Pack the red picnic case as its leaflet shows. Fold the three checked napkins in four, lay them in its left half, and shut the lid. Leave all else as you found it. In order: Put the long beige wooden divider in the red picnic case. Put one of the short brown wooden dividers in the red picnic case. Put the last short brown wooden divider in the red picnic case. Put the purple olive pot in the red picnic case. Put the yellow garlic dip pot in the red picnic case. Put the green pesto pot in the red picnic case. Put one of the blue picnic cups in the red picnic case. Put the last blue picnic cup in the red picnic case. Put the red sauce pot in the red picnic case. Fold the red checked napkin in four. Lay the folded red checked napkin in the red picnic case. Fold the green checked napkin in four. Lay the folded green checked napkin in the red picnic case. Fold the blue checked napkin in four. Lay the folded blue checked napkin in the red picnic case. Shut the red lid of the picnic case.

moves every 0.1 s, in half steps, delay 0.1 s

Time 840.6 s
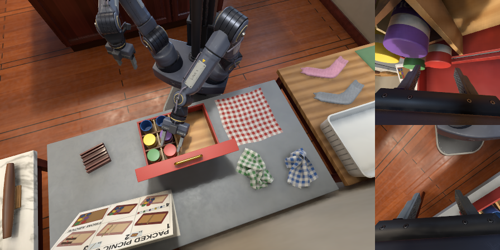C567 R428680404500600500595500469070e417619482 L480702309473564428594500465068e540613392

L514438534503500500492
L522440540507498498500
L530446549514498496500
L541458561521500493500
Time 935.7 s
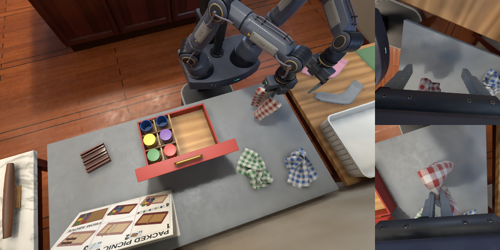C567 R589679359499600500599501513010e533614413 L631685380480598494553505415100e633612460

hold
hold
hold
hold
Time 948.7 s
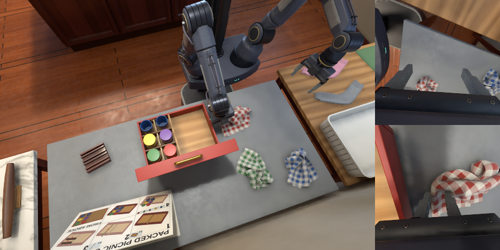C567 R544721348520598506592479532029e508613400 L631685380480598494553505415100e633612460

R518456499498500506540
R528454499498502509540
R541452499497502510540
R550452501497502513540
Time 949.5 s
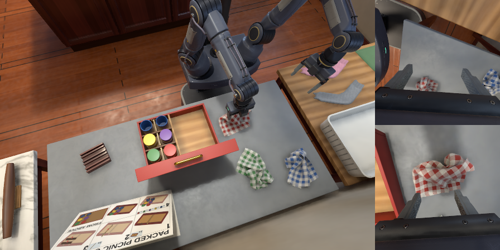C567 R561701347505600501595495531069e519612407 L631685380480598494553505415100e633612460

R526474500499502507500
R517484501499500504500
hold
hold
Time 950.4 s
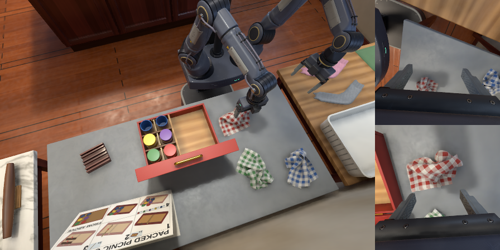C567 R566696347501600500595499530090e523612407 L631685380480598494553505415100e633612460

R497528490499500502460
R498540486499500502460
R498552483500500500460
R498562480500500500461
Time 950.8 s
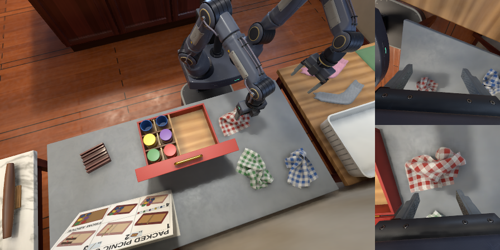C567 R566704344500600500595500530060e526615403 L631685380480598494553505415100e633612460

R498562480e530522475
R498558483
R497550488
R499542492
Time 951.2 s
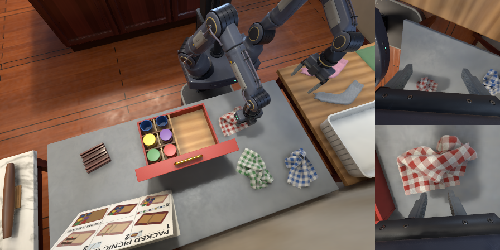C567 R566717340499600500595500530029e532619398 L631685380480598494553505415100e633612460

R498538496
R498532499
R499526502
R499522502
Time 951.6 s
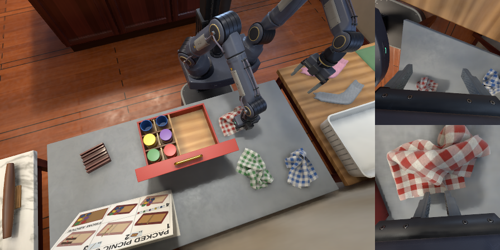C567 R566725339500600500595500530028e534622395 L631685380480598494553505415100e633612460

R497516500
R499510502
R499504502
hold
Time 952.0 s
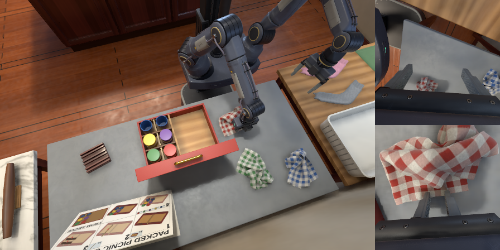C567 R566728339500600500595500530028e535623394 L631685380480598494553505415100e633612460

hold
R499500502
R499502502
hold
R499502502
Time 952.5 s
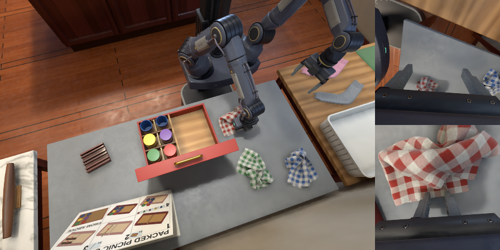C567 R566729339500600500595500530028e535623394 L631685380480598494553505415100e633612460

R499504502
R499504502
R497504500500500500494
R494504501
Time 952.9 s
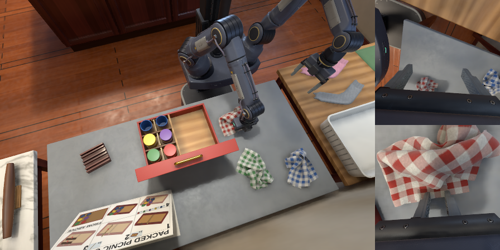C567 R566730339500600500595500530028e535623394 L631685380480598494553505415100e633612460

R493504499500502500490
R491504498
R491502498500500500490
R492502501500500500494
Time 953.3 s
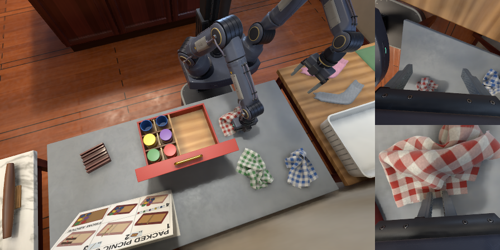C567 R565730339500600500596500529018e535623393 L631685380480598494553505415100e633612460

R492504501500500500491
R492504501
R493502499500500500497
R491502498
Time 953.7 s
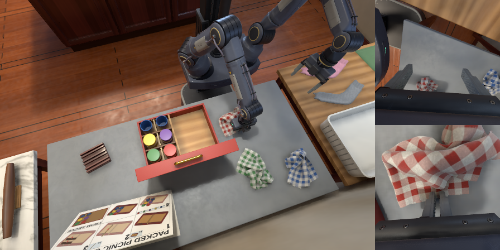C567 R564730338500600500596500529000e534623393 L631685380480598494553505415100e633612460

R493504499
hold
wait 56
R496500502
R496496502500500500540
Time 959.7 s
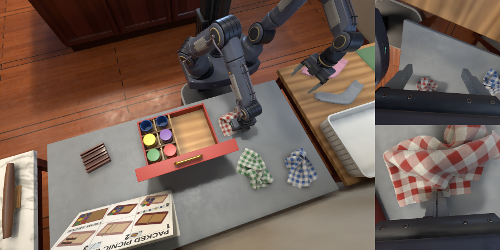C567 R564729338500600500596500529000e534623393 L631685380480598494553505415100e633612460

R496490502500498500540
R498488503500498500540
R499490504500500500532
hold
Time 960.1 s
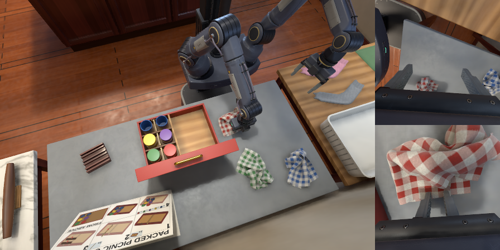C567 R564728339500600500595500530038e533622394 L631685380480598494553505415100e633612460

R500498503
R500498503
R501498506
hold
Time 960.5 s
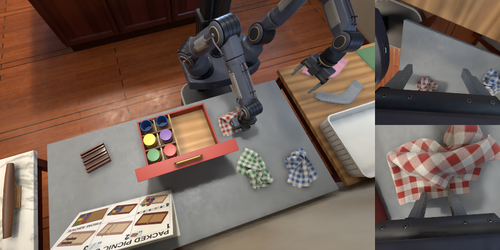C567 R564728339500600500595500530042e533622394 L631685380480598494553505415100e633612460

R500502503
R499506502
R499506502
R499506502
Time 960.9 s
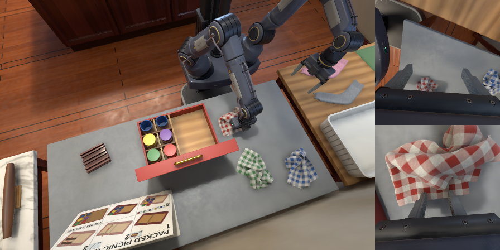C567 R564729339500600500595500530042e533622394 L631685380480598494553505415100e633612460

R499504502
hold
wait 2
R499502502
R499504502
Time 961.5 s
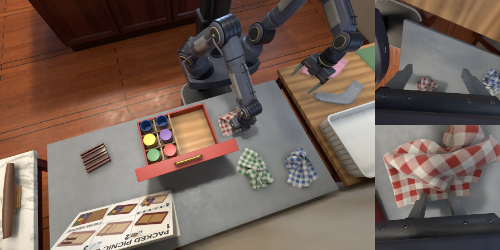C567 R564729339500600500595500530042e534623394 L631685380480598494553505415100e633612460

R499506502
R499506502
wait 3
R497506500500500500494
hold
